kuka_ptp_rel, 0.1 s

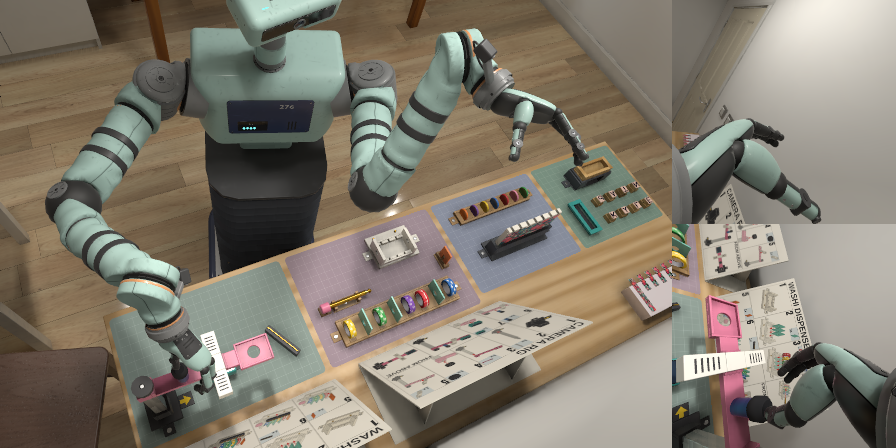R joints 84 48 -42 77 96 -92 17, 651 -173 286, 20 -22 -96, 69 72 -2, 40, tips 7 12 104, 17 64 105, 3 65 105. L joints 105 8 33 110 -6 -122 99, 489 351 659, 99 -6 -12, -6 -100 -3, 81, tips 13 10 103, 18 -89 104, 3 -89 105. Torso joints 225. Base. Camera 854 -74 1172, -46 19 -87, 13 98 14

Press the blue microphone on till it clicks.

R: PTP_REL {A1 0.90, A2 0.15, A3 0.01, A4 0.01, A5 0.75, A6 -0.91, A7 0.58}
R: GRIP(34.8)
R: SET_thumb({thumb_x 1.5, thumb_y 0.7, thumb_z 0.4})
L: PTP_REL {A1 0.17, A2 0.04, A3 0.12, A4 0.25, A5 0.08, A6 -0.24, A7 -0.17}
